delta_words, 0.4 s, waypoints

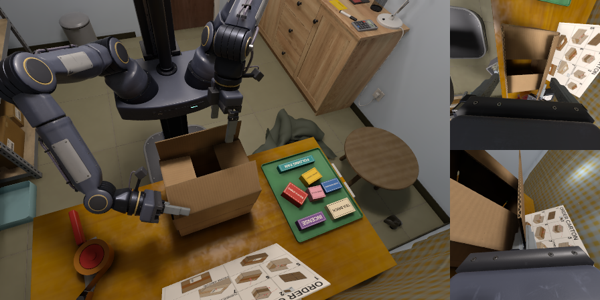R -68 685 214, 94 35 -3, 25 -71 -66, 3. L 27 544 417, -6 95 -32, 34 -28 -90, 110. Base. Camera 918, 6 85 52, 100 -7 0

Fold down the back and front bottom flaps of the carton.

R left 1 down 2 near 1 tipaway 0 close 3 L right 4 down 45 near 11 tipnear 6 cw 1 tipright 1 B500500500
